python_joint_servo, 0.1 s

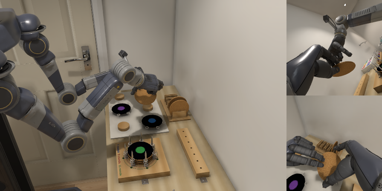R joints -25 38 7 93 15 -85 23, 539 65 204, -5 53 -85, 98 18 5, 96, tips 15 -12 123, 23 101 126, 6 106 125, -10 40 66, -21 39 59. L joints 29 22 -15 78 108 -82 -94, 519 106 198, 42 -82 -39, 0 44 -90, 0, tips 16 -39 125, 25 -54 126, 7 -54 126, -10 -43 56, -22 -42 51. Torso joints 581. Base. Camera 402 -830 704, 12 86 -50, 99 -15 -3
right.servo_j([-0.443, 0.671, 0.119, 1.627, 0.264, -1.488, 0.409])
right.gripper.move(0.096)
right.move_thumb(0.015, -0.012, 0.123)
right.move_index(0.023, 0.101, 0.126)
right.move_middle(0.006, 0.106, 0.125)
right.move_ring(-0.010, 0.040, 0.066)
right.move_little(-0.021, 0.039, 0.059)
left.servo_j([0.510, 0.384, -0.268, 1.356, 1.884, -1.439, -1.634])
left.gripper.move(0.000)
left.move_thumb(0.016, -0.039, 0.125)
left.move_index(0.025, -0.054, 0.126)
left.move_middle(0.007, -0.054, 0.126)
left.move_ring(-0.010, -0.043, 0.056)
left.move_little(-0.022, -0.042, 0.051)
torso.move(0.581)
base.move(0.000, 0.000, 0.000)

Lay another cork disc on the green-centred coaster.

right.servo_j([-0.462, 0.648, 0.102, 1.630, 0.229, -1.454, 0.423])
right.move_index(0.023, 0.105, 0.124)
left.move_thumb(0.019, -0.051, 0.121)
left.move_index(0.023, -0.047, 0.124)
left.move_middle(0.006, -0.048, 0.123)
left.move_ring(-0.010, -0.043, 0.055)
